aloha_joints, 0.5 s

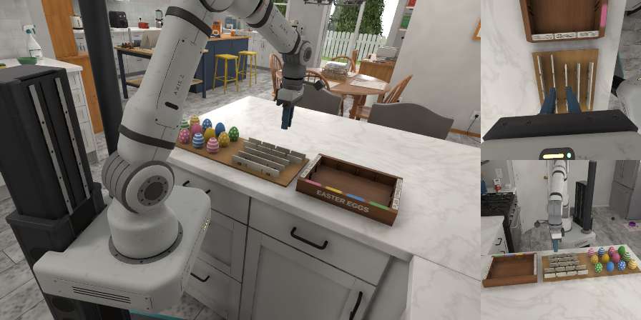R joints -55 21 97 -1 62 76, 362 425 153, 1 -1 -100, -36 -93 1, 20. Torso joints 508. Base. Camera 322 -434 475, -11 87 -48, 99 16 6
[-0.957, 0.364, 1.699, -0.010, 1.081, 1.329, 0.18, 0.508, 0.000, 0.000, 0.000]

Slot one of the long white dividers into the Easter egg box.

[-1.045, 0.521, 1.580, -0.004, 1.043, 1.436, 0.18, 0.508, 0.000, 0.000, 0.000]
